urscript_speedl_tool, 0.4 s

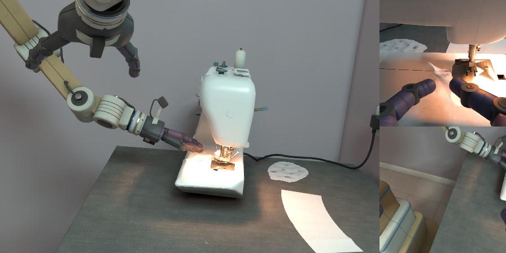R -148 76 660, -28 55 78, 95 4 31, 126, tips 0 -74 146, 0 74 147. L 43 306 1091, 95 31 3, 3 1 -100, 14, tips 0 15 146, 0 -15 147. Camera 403, 2 23 97, 100 -8 0

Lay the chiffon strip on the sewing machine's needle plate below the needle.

speedl(in_tool([0.000, 0.000, 0.000, 0.00, 0.00, 0.00]), a=5) # right
rq_move(0) # right
set_thumb([0.000, 0.000, 0.000]) # right
set_index([0.000, 0.000, 0.000]) # right
speedl(in_tool([-0.010, 0.050, -0.025, -0.63, -0.04, 0.22]), a=5) # left
rq_move(226) # left
set_thumb([0.000, 0.000, 0.000]) # left
set_index([0.000, 0.000, 0.000]) # left
